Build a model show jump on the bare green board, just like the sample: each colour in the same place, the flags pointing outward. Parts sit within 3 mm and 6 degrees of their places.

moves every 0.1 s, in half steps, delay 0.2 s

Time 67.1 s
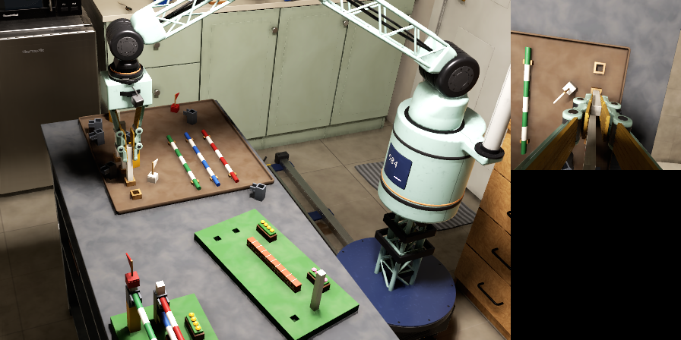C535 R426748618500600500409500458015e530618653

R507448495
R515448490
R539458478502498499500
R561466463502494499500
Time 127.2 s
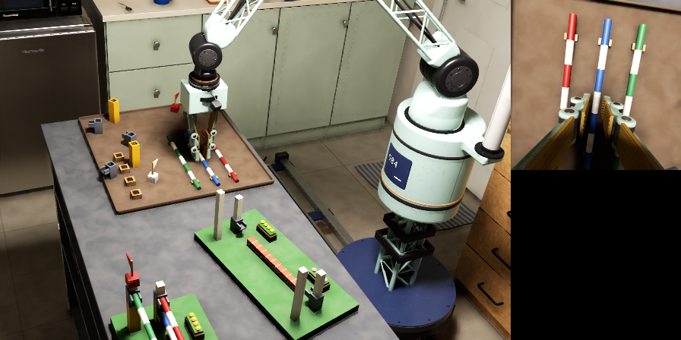C535 R475769656500600501409500458023e545592672

R500498500500500500477
R500500500
hold
hold
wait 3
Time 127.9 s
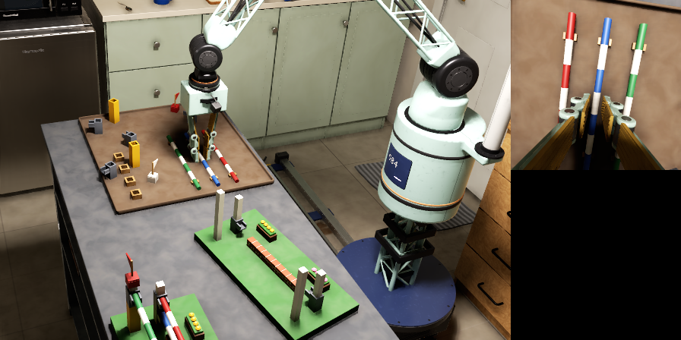C535 R475770656500600500409500458023e545592671

hold
hold
hold
R500484500
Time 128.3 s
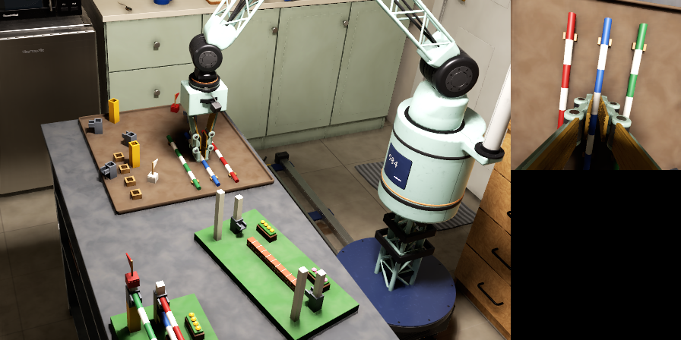C535 R475770656500600501409500458012e545592671

R500466500
R501446497
R503436492
R512430476499500498500
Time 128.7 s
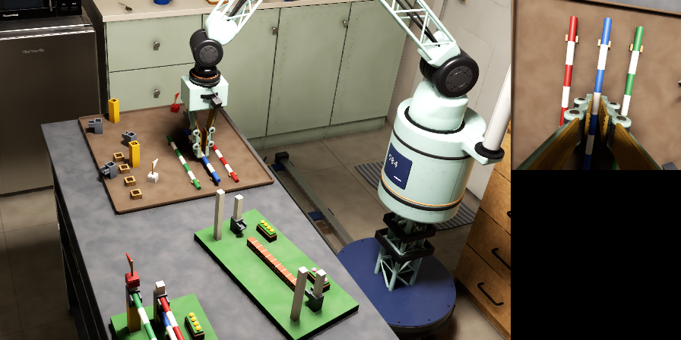C535 R475765656500600500409500458012e547590672

R521432455499498498500
R530440434
R535446421501496497500
R539454415499494498500
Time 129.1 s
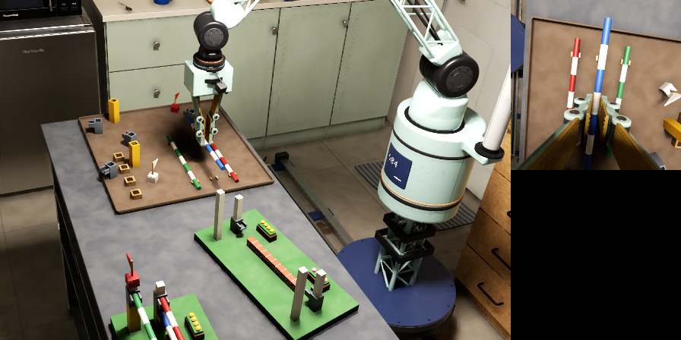C535 R478750649499600500410499457012e556581671

R540462413499494498500
R542468410499494498500
R543472408499494496500
R543474408497494497500
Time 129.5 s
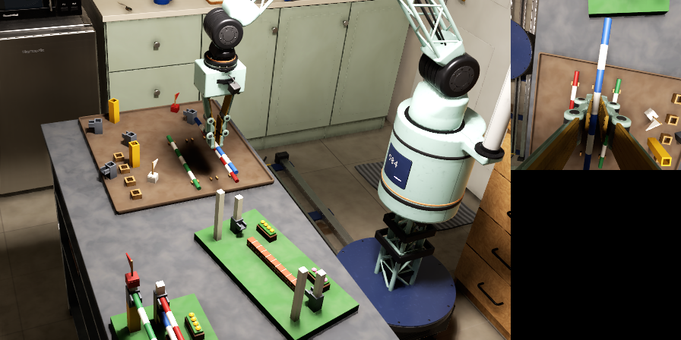C535 R488739627499600501412500453012e569574659

R543474408497494499500
R543478408497496499500
R543480408497496499500
R543482408497494497500
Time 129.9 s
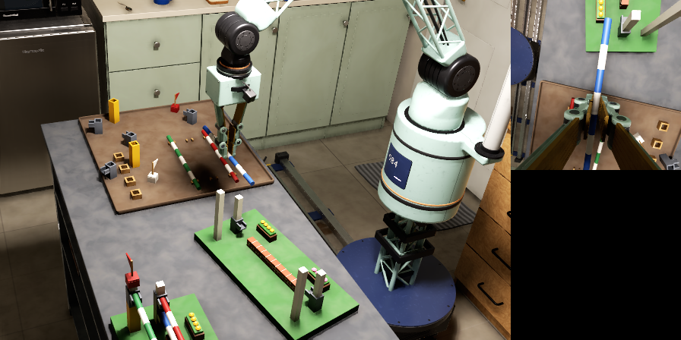C535 R496734609499600502414500450012e574573652

R545484407497494497500
R544486405497494499500
R544486405497494499500
R545486407497496499500
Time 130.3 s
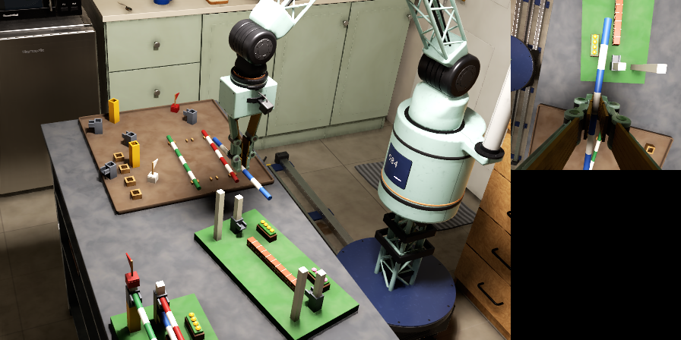C535 R506730588499600501416500447012e581572643

R542486406497496499500
R544488405497494499500
R544492405497494497500
R543496408497494499500
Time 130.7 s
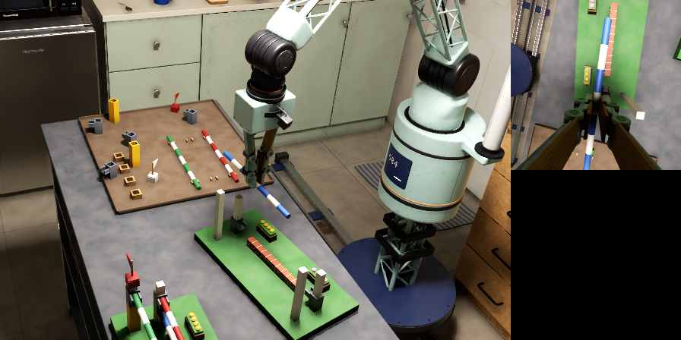C535 R515727567499600502418500443012e587573632

R540498413497496499500
R536504423497496499500
R530510434
R521520451
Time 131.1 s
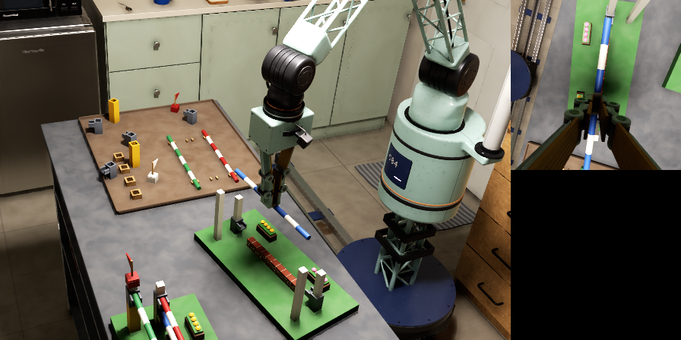C535 R525726548499600502420501440012e591577621

R515528468
R507540486
R501550497
R498564501
